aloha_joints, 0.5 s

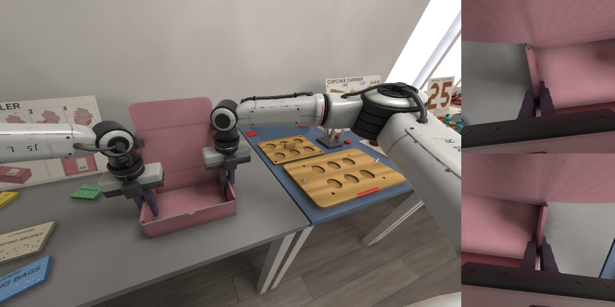R joints 102 28 -103 92 100 -83 62, 484 -116 37, -1 0 -100, 0 -100 0, 9. L joints 112 25 -121 94 -71 69 -120, 480 124 19, 1 0 -100, 0 -100 0, 9. Torso joints 295. Base. Camera 153 -25 439, 77 -24 -60, -29 -96 0
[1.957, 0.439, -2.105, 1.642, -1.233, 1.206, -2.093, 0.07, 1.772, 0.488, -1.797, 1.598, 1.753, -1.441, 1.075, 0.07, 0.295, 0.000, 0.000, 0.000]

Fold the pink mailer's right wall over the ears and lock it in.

[1.945, 0.436, -2.105, 1.636, -1.229, 1.200, -2.099, 0.00, 1.775, 0.495, -1.794, 1.600, 1.755, -1.447, 1.069, 0.00, 0.295, 0.000, 0.000, 0.000]
